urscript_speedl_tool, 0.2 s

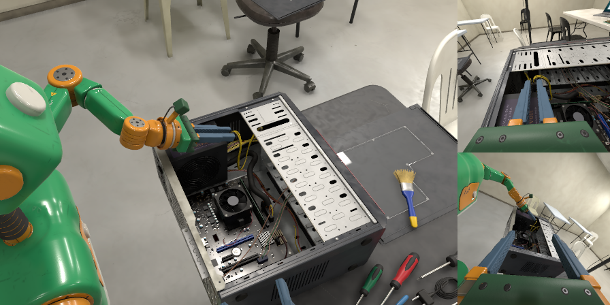R 34 600 218, -16 18 97, 88 -42 22, 80. L -7 733 659, 83 42 37, 41 -1 -91, 12. Camera 908, 0 77 64, 100 0 0

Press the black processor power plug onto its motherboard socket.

speedl(in_tool([0.000, 0.000, 0.000, 0.00, 0.00, 0.00]), a=5) # right
rq_move(0) # right
speedl(in_tool([-0.011, 0.001, -0.013, 0.01, -0.04, 0.02]), a=5) # left
rq_move(224) # left
